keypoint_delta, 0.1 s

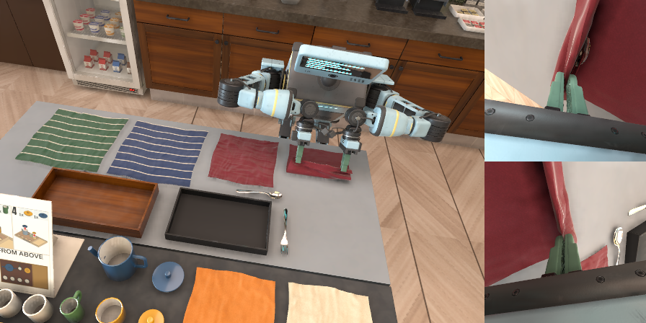R 312 963 931, -7 85 -52, -10 -52 -85, 2. L 492 961 898, -6 86 -51, 12 51 85, 6. Base. Camera 1010, 6 73 68, 100 -9 0

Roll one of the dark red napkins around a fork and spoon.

R502511517498490482499493491 L502511516499490483500493492 B500500500
